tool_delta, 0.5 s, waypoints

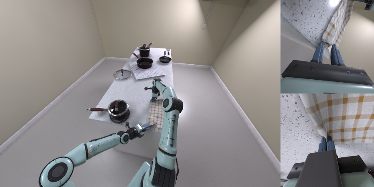R 130 697 629, -5 100 3, -10 3 -99, 7. L 55 686 342, 72 45 53, 38 -89 24, 25. Camera 1622, 0 69 72, 100 0 0

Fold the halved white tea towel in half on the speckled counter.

R500499499500500499523 L500499499500500500500
